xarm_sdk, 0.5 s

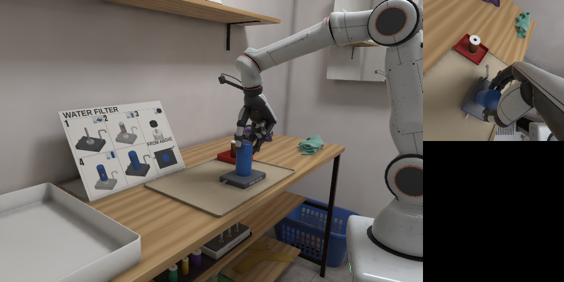R 537 -218 951, 15 35 -93, -33 -87 -38, 56, tips 21 27 176, 34 103 178, 9 105 178, -14 61 79, -31 60 72. Base. Camera 282 806 1240, 34 -91 -25, -93 -35 2
arm.set_servo_cartesian([536.5, -218.0, 951.1, -157.8, -0.9, -21.1])
arm.set_gripper_position(347)
arm.move_thumb(21.3, 27.0, 176.4)
arm.move_index(34.4, 103.1, 177.9)
arm.move_middle(8.6, 104.8, 177.7)
arm.move_ring(-14.1, 61.3, 79.3)
arm.move_little(-31.2, 59.8, 72.1)
base.move(0.0, 0.0, 0.0)

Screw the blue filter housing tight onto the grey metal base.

arm.set_servo_cartesian([534.6, -215.4, 948.1, -157.4, 0.0, -77.0])
arm.set_gripper_position(253)
arm.move_thumb(23.8, 54.4, 170.8)
arm.move_index(32.8, 90.5, 175.6)
arm.move_middle(8.7, 91.8, 174.5)
arm.move_ring(-14.3, 61.7, 78.9)
arm.move_little(-30.6, 59.8, 72.2)
base.move(-0.1, 0.1, 0.0)
